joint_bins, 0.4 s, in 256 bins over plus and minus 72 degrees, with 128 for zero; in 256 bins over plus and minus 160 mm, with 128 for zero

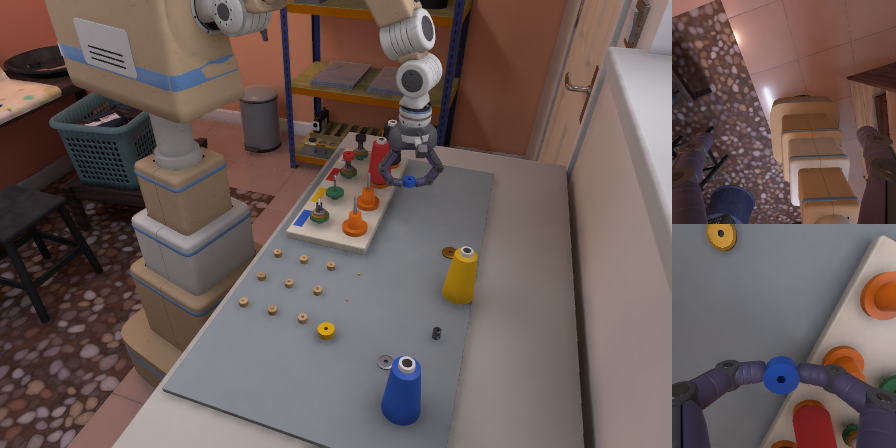R joints -3 129 -79 105 -5 24 -31, 71 -660 953, 0 0 -100, -59 81 0, 21, tips 0 -21 129, 0 17 130. L joints 120 3 -121 73 -70 36 -112, 454 134 1057, 0 0 -100, 0 -100 0, 126, tips 0 75 146, 0 -74 147. Torso joints 547. Base. Camera -696 -1009 1480, 66 45 -60, 57 -82 0

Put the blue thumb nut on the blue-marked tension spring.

131 144 99 155 148 118 63 13 128 128 128 128 128 128 128 128 128 128 128 128 128 255 128 128 128 128 128 128 128 128 128 128
